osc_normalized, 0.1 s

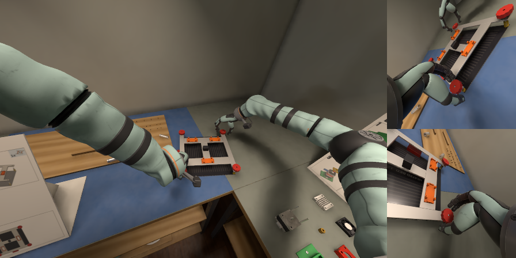R 629 -286 46, 0 -1 -100, 66 75 -1, 43, tips 12 12 104, 20 67 106, 5 68 105. L 448 -51 46, -1 0 -100, -93 38 1, 43, tips 13 -11 104, 20 -67 105, 6 -67 105. Base. Head -12 30. Camera 191 -21 484, 73 -18 -66, -20 -98 4

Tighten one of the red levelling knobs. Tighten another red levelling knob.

[0.000, 0.000, 0.000, 0.004, 0.000, 0.107, -0.09, 0.000, 0.000, 0.000, 0.000, 0.000, 0.000, 0.000, 0.000, 0.000, 0.000, 0.000, 0.000, -0.004, 0.000, 0.100, -0.07, 0.000, 0.000, 0.000, 0.000, 0.000, 0.000, 0.000, 0.000, 0.000, 0.000, 0.000, 0.000, 0.000, 0.000]
